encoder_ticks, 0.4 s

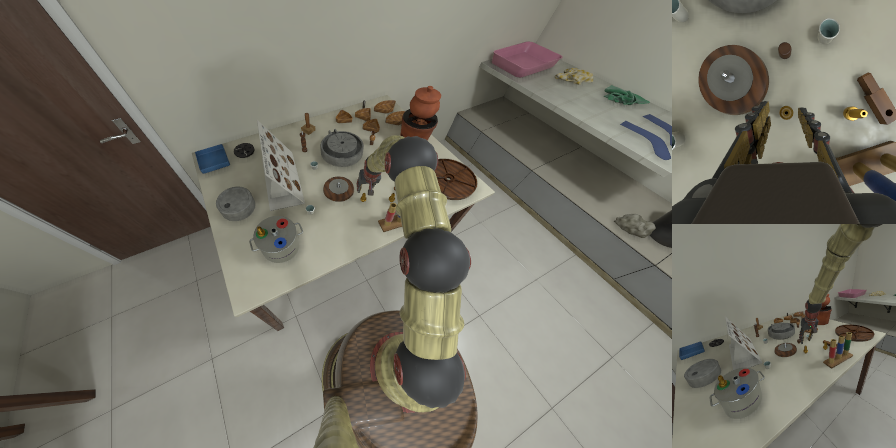R joints 4 47 27 66 2 17 -2, 828 -55 905, 38 -2 -93, -6 -100 -1, 46. Torso joints 348. Camera 52 182 1826, 53 -6 -85, -11 -99 0
2096,2577,2359,2798,2069,2247,2024,46,348

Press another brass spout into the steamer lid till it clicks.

2098,2596,2363,2787,2066,2231,2025,46,348
